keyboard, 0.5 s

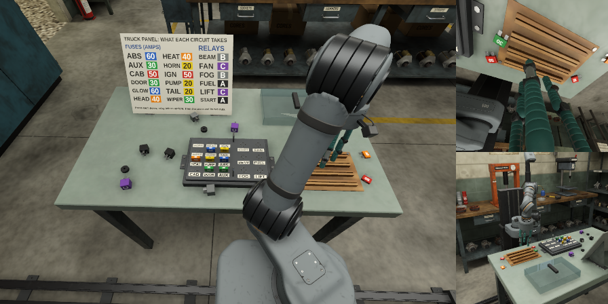R 301 552 384, -1 98 -22, 44 20 88, 46. Base. Head 2 54. Camera 647, 0 81 59, 100 0 0

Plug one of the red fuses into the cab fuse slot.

> d120 f21 s26 i9 e10 l2
